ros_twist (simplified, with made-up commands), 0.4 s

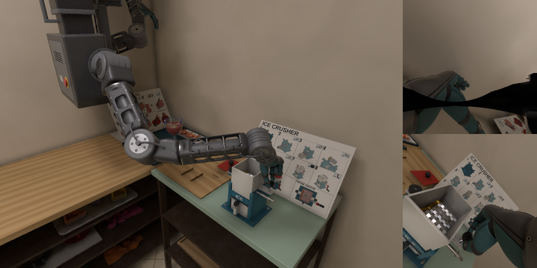R 369 -736 1038, 4 -17 -99, 97 23 0, 10, tips 16 30 124, 15 65 125, 6 45 63, -10 43 56. L 532 393 1544, 0 0 -100, -100 0 0, 96, tips 15 12 123, 21 -106 124, 4 -106 125, -13 -107 122. Base. Camera -262 -1113 1551, 57 70 -42, 77 -63 0

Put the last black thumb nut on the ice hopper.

right_twist: {linear: {x: 0.000, y: 0.001, z: -0.021}, angular: {x: 0.00, y: 0.00, z: 0.00}}
right_gripper: {position: 0.000}
right_thumb: {thumb_x: -0.003, thumb_y: 0.001, thumb_z: 0.002}
right_index: {index_x: 0.000, index_y: 0.000, index_z: 0.000}
right_middle: {middle_x: 0.000, middle_y: 0.000, middle_z: 0.000}
right_ring: {ring_x: 0.000, ring_y: 0.000, ring_z: 0.000}
left_twist: {linear: {x: 0.000, y: 0.000, z: 0.000}, angular: {x: 0.00, y: 0.00, z: 0.00}}
left_gripper: {position: 0.096}
left_thumb: {thumb_x: 0.000, thumb_y: 0.000, thumb_z: 0.000}
left_index: {index_x: 0.000, index_y: 0.000, index_z: 0.000}
left_middle: {middle_x: 0.000, middle_y: 0.000, middle_z: 0.000}
left_ring: {ring_x: 0.000, ring_y: 0.000, ring_z: 0.000}
cmd_vel: {linear: {x: 0.000, y: 0.000}, angular: {z: 0.000}}
